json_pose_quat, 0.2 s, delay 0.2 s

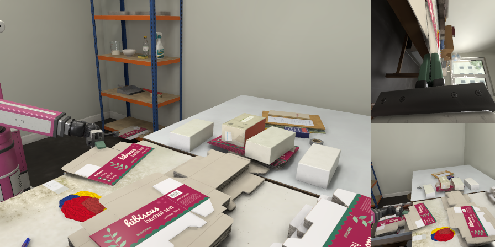R 541 251 19, 91 -40 -9, 11 3 99, 0. Camera 1578 -505 581, -56 76 -34, 80 60 1
{"arm": {"position": [0.541, 0.251, 0.019], "rotation": [0.579, 0.601, 0.427, 0.348], "gripper": 0.000}}

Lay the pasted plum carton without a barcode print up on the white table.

{"arm": {"position": [0.552, 0.254, 0.085], "rotation": [0.540, 0.618, 0.519, 0.239], "gripper": 0.002}}
